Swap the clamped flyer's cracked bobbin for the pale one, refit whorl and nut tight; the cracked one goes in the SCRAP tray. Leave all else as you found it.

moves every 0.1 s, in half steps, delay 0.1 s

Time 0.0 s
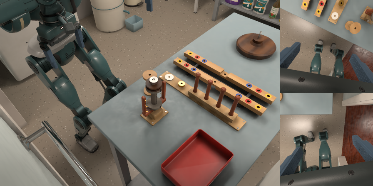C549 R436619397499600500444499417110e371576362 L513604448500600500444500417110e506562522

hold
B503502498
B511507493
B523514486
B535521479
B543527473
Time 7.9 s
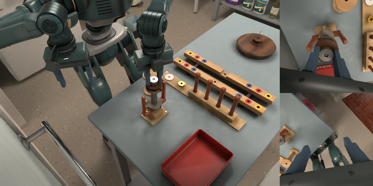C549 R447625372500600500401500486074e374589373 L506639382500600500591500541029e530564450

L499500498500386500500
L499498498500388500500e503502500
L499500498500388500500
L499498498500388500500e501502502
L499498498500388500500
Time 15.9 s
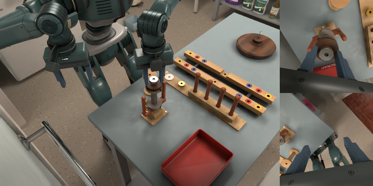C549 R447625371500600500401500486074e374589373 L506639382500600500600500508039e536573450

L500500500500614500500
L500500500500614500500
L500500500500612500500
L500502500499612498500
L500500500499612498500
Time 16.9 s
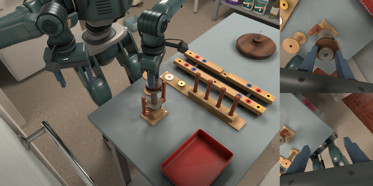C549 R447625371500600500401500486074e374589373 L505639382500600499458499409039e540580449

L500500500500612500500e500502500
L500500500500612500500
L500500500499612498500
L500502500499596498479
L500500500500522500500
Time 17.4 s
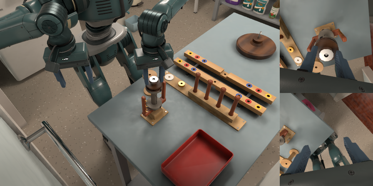C549 R447625371500600500401500486074e374589373 L505639382500600499401500489038e540582449

L500500500500438500500
L500498500500394500500
L500498500500386500500
L500498500501386502500
L500498500501386502500
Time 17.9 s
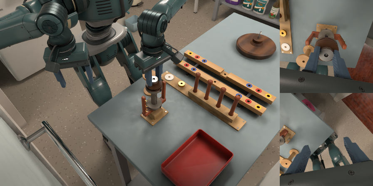C549 R447625371500600500401500486074e374589373 L505639382500600499434499424028e540581449

L500498500500388500500
L500498500500388500500e496484501
L500498500500386500500
L499498498500386500500
L499498498500388500500
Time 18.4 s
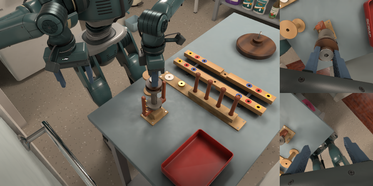C549 R447625372500600500401500485074e374589373 L505639382500600500532500405028e539578450

L499498498500388500500
L499498498500388500500
L499498498500386500500e491480501
L499498498500388500500
L499498498500386500500
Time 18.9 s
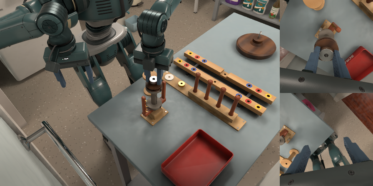C549 R447625372500600500401500485074e374589373 L505639382500600500595500470028e538575450

L499498498498386501500
L499498498498386501500
L499498498500388500500
L499498498500388500500
L499498498500388500500e487480502
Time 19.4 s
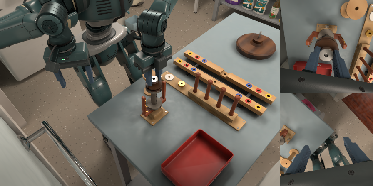C549 R447625372500600500401500485074e374589373 L505639382500600500567500574028e535570450

L499500498500386500500
L499500498500386500500
L499500498500388500500
L499500498500388500500
L499500498500394500500
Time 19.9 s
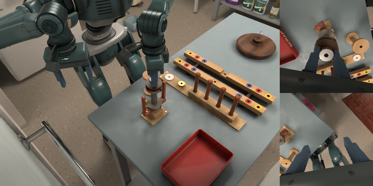C549 R447625372500600500401500486074e374589373 L505638382500600500480500598028e532566450

L499500498500434500500
L499500498500474500500
hold
hold
L500500500498548501511
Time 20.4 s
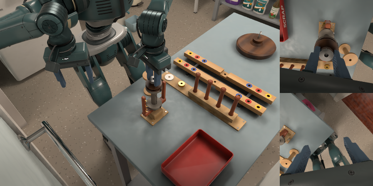C549 R447625372500600500401500486074e374589373 L506638382500600500442500581028e530564451

L500500500498594501500e513510501
L500500500500614500500
L500500500500614500500
L500500500500612500500
L501500502499612498500
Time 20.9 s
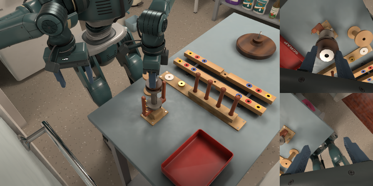C549 R447625371500600500401500486074e374589373 L505638382500600500534500594039e534568450

L500500500499612498500
L500500500500612500500
L502500499500614500500
L503500500500612500500
L500500500500612500500
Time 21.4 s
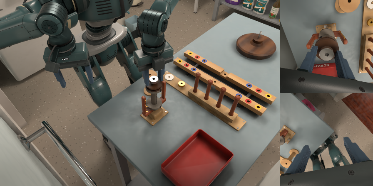C549 R447625371500600500401500485074e374589373 L506638382500600500598500518039e537573450

L498500501500612500500
L500500500500614500500
L500500500499614498500
L500502500500612500500e503506500
L500500500500614500500
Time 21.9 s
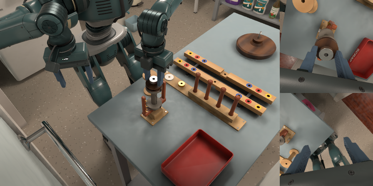C549 R447625371500600500401500485074e374589373 L505638382500600500573500431039e538577450

L500500500500612500500
L500500500500612500500
L500500500500612500500
L502500499500612500500
L500500500500612500500
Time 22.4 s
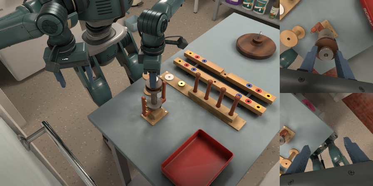C549 R447625371500600500401500485074e374589373 L505638382500600500478500403039e539579449

L500500500500612500500
L500500500500614500500
L500500500500612500500
L500500500500612500500
L500500500500598500479
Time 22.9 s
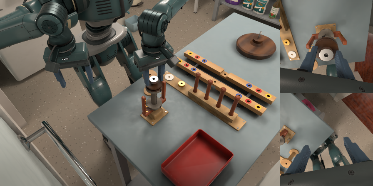C549 R447625371500600500401500486074e374589373 L505638382500600500405500470039e540583449

L500500500500520500500
L500500500500436500500
L500500500500396500500e498486501
L500500500500388500500
L500500500500388500500
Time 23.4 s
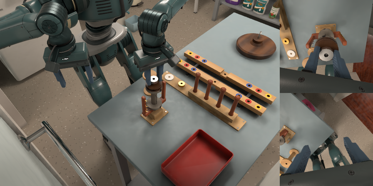C549 R447625372500600500401500485074e374589373 L505638382500600499420499440029e540581449

L500500500500386500500
L500500500500386500500
L500500500500388500500
L500500500500388500500
L499500498500386500500
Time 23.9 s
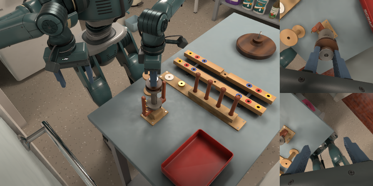C549 R447625372500600500401500485074e374589373 L505638382500600499502499400029e540580450

L499500498500388500500e491480501
L499500498501386502500
L499500498501386502500
L499500498500388500500
L499500498500388500500
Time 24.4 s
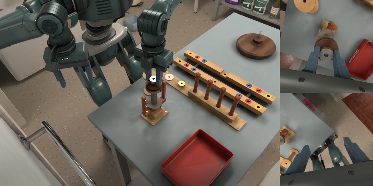C549 R447625372500600500401500486074e374589373 L505638382500600500587500451029e538576450

L499500498500386500500
L499500498500388500500
L499500498500388500500
L499500498500388500500
L499500498500388500500
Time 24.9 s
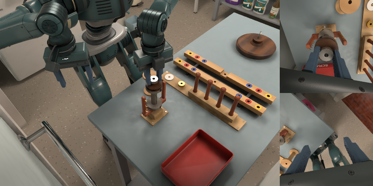C549 R447625372500600500401500486074e374589373 L505638382500600500586500550029e536572450

L499500498500388500500
L499500498500386500500e485476503
L499500498500386500500
L499500498500386500500
L499500498500388500500
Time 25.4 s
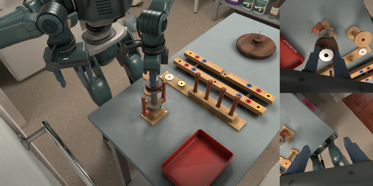C549 R447625372500600500401500485074e374589373 L505638382500600500500500600029e533567450

L499500498500396500500
L500500500500432500500
hold
L500500500500496500500
hold
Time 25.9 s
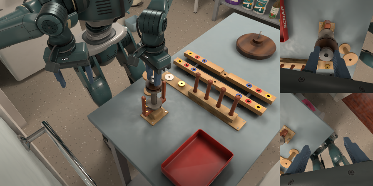C549 R447625371500600500401500485074e374589373 L505638382500600500443500582029e530563451

L500500500500508500510
L500500500500546500500
L500500500500588500500
L500500500500610500500
L500500500500612500500
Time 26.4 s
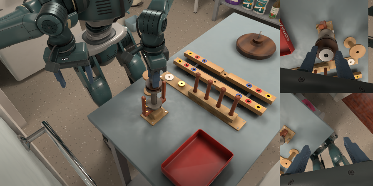C549 R447625371500600500401500486074e374589373 L505638382500600500493500600039e533566450

L500500500500612500500
L500500500500612500500
L500500500500614500500
L502500499498612501500
L502500499500614500500
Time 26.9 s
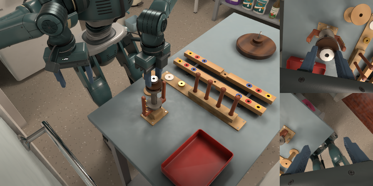C549 R447625371500600500401500486074e374589373 L505638382500600500576500565039e535571450

L500502500500612500500
L498500501500612500500e506510501
L501500502500612500500
L500500500500614500500
L500500500500614500500
